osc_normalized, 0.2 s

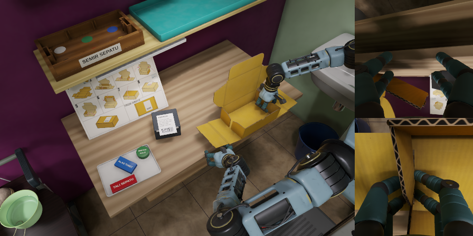R 497 -103 777, 0 1 -100, -1 100 1, 0, tips 17 -7 131, 19 6 129, -19 5 129, -19 -8 130. L 432 253 782, 70 -19 -69, 25 97 -2, 67, tips 19 42 131, 19 -41 131, -19 -44 131, -19 41 131. Base. Camera -1 688 1786, 54 -32 -78, -56 -82 -5

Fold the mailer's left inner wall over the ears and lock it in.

[0.000, 0.000, 0.000, 0.000, 0.000, 0.000, 1.00, 0.000, 0.000, 0.000, 0.000, 0.000, 0.000, 0.000, 0.000, 0.000, 0.000, 0.000, 0.000, 0.085, -0.111, 0.157, -0.147, 0.201, -0.136, -0.22, 0.000, 0.000, 0.000, 0.000, 0.000, 0.000, 0.000, 0.000, 0.000, 0.000, 0.000, 0.000, 0.000, 0.000, 0.000]
